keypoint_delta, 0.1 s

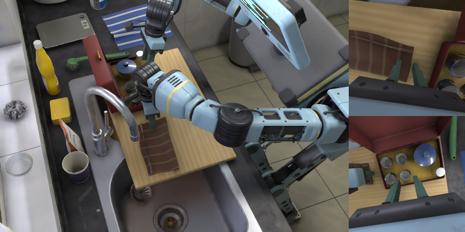R -108 1003 1070, -24 97 -9, -33 0 94, 34. L -92 1113 887, 1 100 -6, -22 6 97, 30. Base. Camera 1141, -1 77 63, 100 1 0

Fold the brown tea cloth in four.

R499501500500500500500500500 L499506500501500504503499495 B500500500
